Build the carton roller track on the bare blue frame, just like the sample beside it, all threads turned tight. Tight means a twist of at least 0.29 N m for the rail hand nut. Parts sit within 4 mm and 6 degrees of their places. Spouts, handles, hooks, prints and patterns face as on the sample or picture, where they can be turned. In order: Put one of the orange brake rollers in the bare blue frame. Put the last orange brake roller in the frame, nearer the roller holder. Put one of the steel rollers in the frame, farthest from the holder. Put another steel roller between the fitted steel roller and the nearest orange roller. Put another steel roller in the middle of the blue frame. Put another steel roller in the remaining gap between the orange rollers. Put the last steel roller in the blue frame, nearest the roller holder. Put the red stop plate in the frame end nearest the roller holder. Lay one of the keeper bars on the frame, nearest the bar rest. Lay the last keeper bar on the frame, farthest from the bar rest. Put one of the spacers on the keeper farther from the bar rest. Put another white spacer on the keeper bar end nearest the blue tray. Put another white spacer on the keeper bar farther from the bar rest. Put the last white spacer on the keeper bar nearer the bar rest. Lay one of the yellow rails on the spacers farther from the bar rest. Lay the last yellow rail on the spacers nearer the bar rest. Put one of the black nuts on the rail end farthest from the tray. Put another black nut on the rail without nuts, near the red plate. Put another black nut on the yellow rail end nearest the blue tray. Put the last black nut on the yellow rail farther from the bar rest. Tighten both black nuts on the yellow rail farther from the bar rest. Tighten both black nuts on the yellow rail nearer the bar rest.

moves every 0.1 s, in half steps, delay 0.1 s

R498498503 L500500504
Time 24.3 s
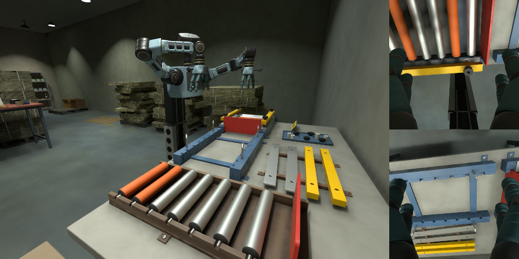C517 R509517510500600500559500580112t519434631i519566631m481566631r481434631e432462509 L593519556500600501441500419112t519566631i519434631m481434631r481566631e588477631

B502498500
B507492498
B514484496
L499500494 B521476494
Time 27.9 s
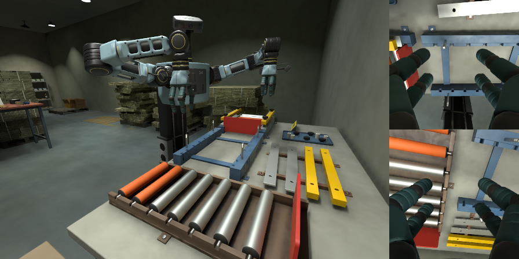C517 R488529408501600501532499595052t519467631i519536631m481536631r481464631e413484417 L594522472500600499450500414052t519533631i519465632m481465632r481536632e599479547

R458548481499454502500t500503499i500495499m500495499r500505499e508668502 L524512590502476501500t500496500i500505500m500505500r500495500
R455548482499454502500t500510498i500485497m500485497r500515497e493616524 L523512592502476501500t500495499i500506499m500506499r500494499
R452546482498454503500t500504499i500495499m500495499r500506499e480566532 L525510593502476501500t500489497i500517496m500517496r500483496
R450544481498454503500t500498501i500501501m500501501r500499501e470544538 L524510595502476501500t500499500i500502500m500502500r500498500
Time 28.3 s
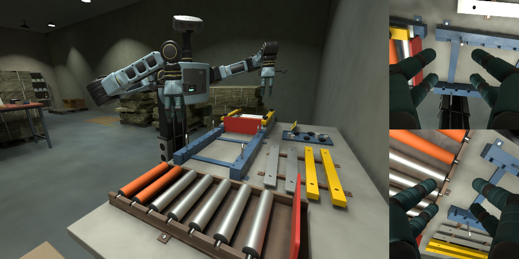C517 R481538403501600501501499600035t519475630i519526630m481526630r481475630e412516418 L599524489500600500463500407035t519525630i519474631m481474631r481526631e601482565

R452546480498454503500i500505501m500505501r500495501e473534537 L523510592502476501500t500503501
R454546479497454501500t500496501e473532540 L523510592502476501500t500505501
R454546479497452501500r500498500e472528542 L524512590500476500500
R454546479497452501500e472520542 L524512590500476500500i500498500m500498500
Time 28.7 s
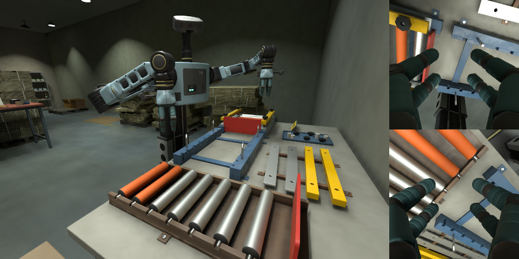C517 R473546400501600501475500597044t519470631i519530631m481530631r481470631e408522425 L603526504500600500477499403039t519528631i519473631m481473631r481527631e598487579

R452544480499452502500e471510539 L523510589501476498500
R453546481499454502500e470502538 L522510591503476499500
R454548479499454502500e471498536 L522510591503476499500
R455550477497454501500e471494536 L523512589502476501500
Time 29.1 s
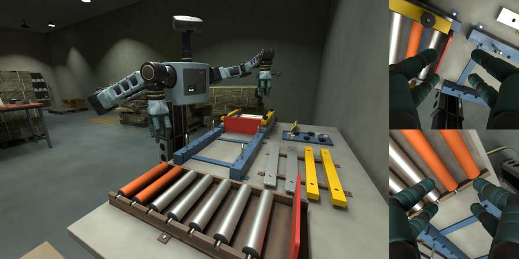C517 R466554396500600501450499586045t519469631i519530631m481530631r481470631e403524432 L607528519500600499491499400040t519528631i519472631m481472631r481527631e593492592

R455554477497452501500e475498536 L523512589502476501500
R454558479497452501500 L523510589500476500500
R456564480499454502500 L522510586501478498500
R456574480499454502500 L519508580501480498500
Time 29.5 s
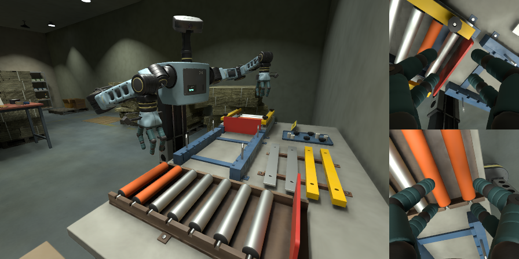C517 R459563392500600500428500569045t519469631i519530631m481530631r481470631e399524438 L610530534500600499504499400040t519528631i519472631m481472631r481527631e585497603

R459582482500458500500e493520531 L516508569503482499500
R469580486498468499500e492516528 L514506558502484501500
R479568492498480499500e497514520 L511506544502488501500
R488544497 L507502530500492500500
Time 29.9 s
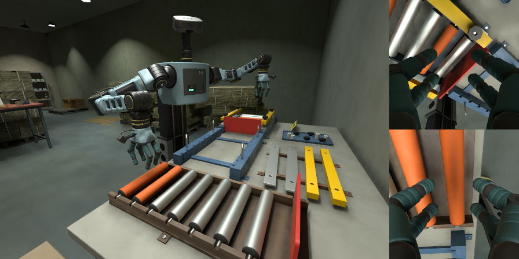C517 R453575389500600500416500555045t519469631i519530631m481530631r481470631e398526441 L613531543500600500513500401040t519528631i519472631m481472631r481527631e581500607

hold
L500500507
hold
hold
hold
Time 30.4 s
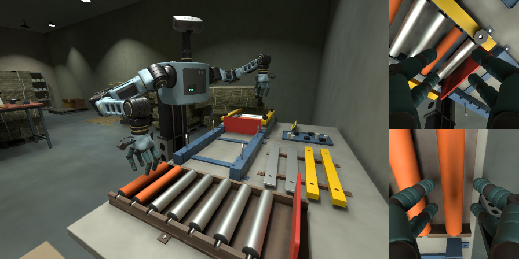C517 R452579389500600500415500552045t519469631i519530631m481530631r481470631e398527443 L614532546500600500516500401040t519528631i519472631m481472631r481527631e579501609

R500500500500498500500
hold
L496498502
R499498502
hold
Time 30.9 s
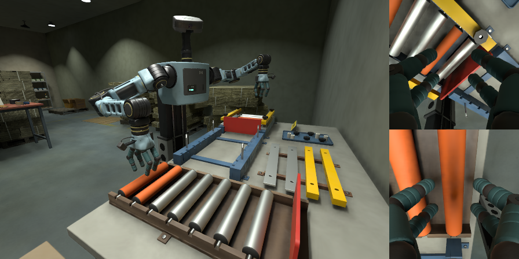C517 R453579389500600500414500551045t519469631i519530631m481530631r481470631e398527442 L613531546500600500516500401040t519528631i519472631m481472631r481527631e579501609

hold
hold
R501514503
R503528502
R503540502
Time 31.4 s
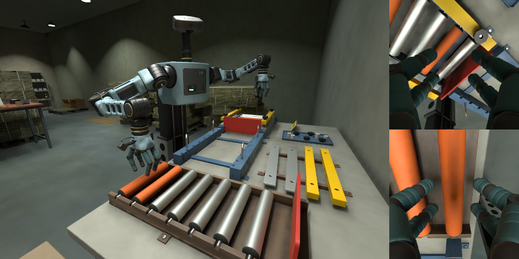C517 R453580389500600500414500551045t519469631i519530631m481530631r481470631e398527442 L613531546500600500516500401040t519528631i519472631m481472631r481527631e578501609

R501544503
R501540503
R499534502t500506500i500494500m500494500r500506500
R499522502t500504499i500495499m500495499r500505499
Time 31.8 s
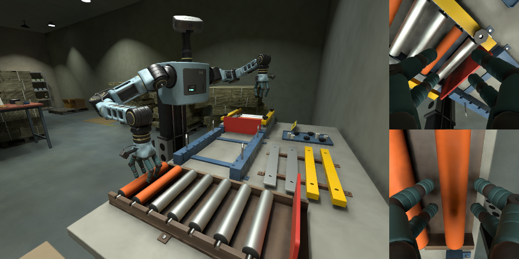C517 R453588389500600500414500552043t519470631i519530631m481530631r481471631e398527442 L613531546500600500516500401040t519528631i519472631m481472631r481527631e578501609

R499512502t500514496i500479494m500479494r500521494
Rt500505500i500496500m500496500r500504500
Rt500502500i500497500m500497500r500503500
Rt500514496i500479493m500479493r500522493
Rt500525489i500462481m500462481r500538481
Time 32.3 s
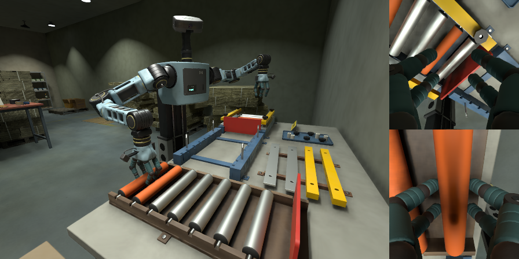C517 R453589389500600500414500551031t519476630i519523630m481524630r481476630e398527442 L613531546500600500516500401040t519528631i519472631m481472631r481527631e578501609

Rt500530485i500457473m500456473r500544473
Rt500529486i500457474m500457474
Rr500542474e505516508
R497500501t500528487e515546521
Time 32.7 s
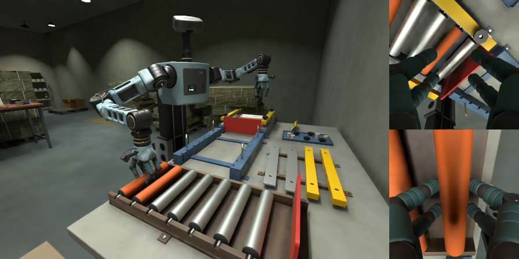C517 R453590389500600500414500551029t519478630i519523630m481523630r481478630e398528442 L613531546500600500516500401040t519528631i519472631m481472631r481527631e578501609

Re531576533
Re546592540
Re558594540
Re564588537
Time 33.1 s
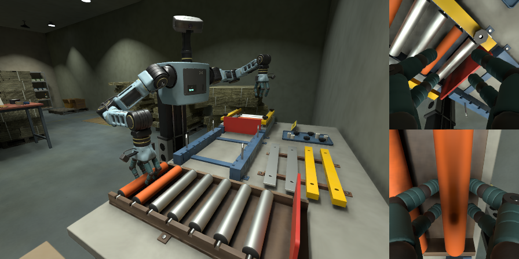C517 R453590389500600500414500551029t519478630i519523630m481523630r481478630e405541448 L613531546500600500516500401040t519528631i519472631m481472631r481527631e579501609

R501486503
R501464503e514514499
R502430504e481468474
R507396504498496499500e460436454
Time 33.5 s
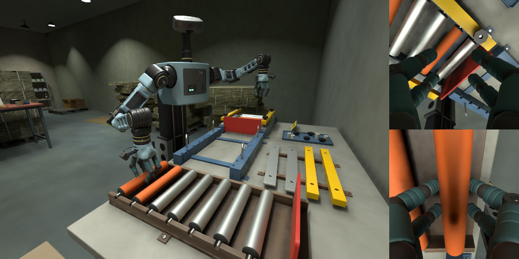C517 R453587389500600500414500552029t519478630i519523630m481523630r481478630e410548451 L613531545500600500516500401040t519528631i519472631m481472631r481527631e579501609

R530382512500488500500e458414434
R558382519500480500500e472408419
R591402532500470500500e496418411
R612426543502464501500
